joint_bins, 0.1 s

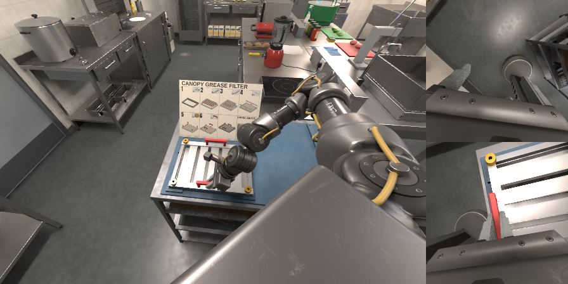R joints 77 56 -117 134 -30 -38 -86, 387 -218 93, 33 38 -87, 75 -66 0, 13. L joints -28 125 23 116 -67 23 136, 418 476 325, 0 0 -100, 0 -100 0, 110. Torso joints 905. Base. Head -35 48. Camera 115 -45 700, 55 -38 -74, -57 -82 0

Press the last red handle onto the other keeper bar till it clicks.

128 129 128 126 128 130 127 0 128 128 128 128 128 128 128 255 128 128 128 128 128 128
